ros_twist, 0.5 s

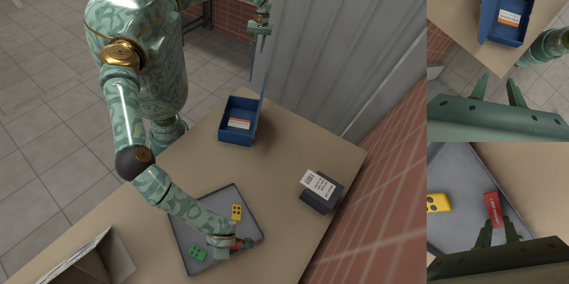R 413 -596 30, 0 0 -100, 19 -98 0, 25. L 450 251 270, -3 -26 -97, -100 6 1, 39. Base. Camera 428 -728 836, -12 57 -81, 98 18 -2

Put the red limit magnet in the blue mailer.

right_twist: {linear: {x: 0.008, y: 0.181, z: 0.158}, angular: {x: -0.01, y: 0.00, z: -0.12}}
right_gripper: {position: 0.011}
left_twist: {linear: {x: 0.000, y: 0.000, z: 0.000}, angular: {x: 0.00, y: 0.00, z: 0.00}}
left_gripper: {position: 0.039}
cmd_vel: {linear: {x: 0.000, y: 0.000}, angular: {z: 0.000}}
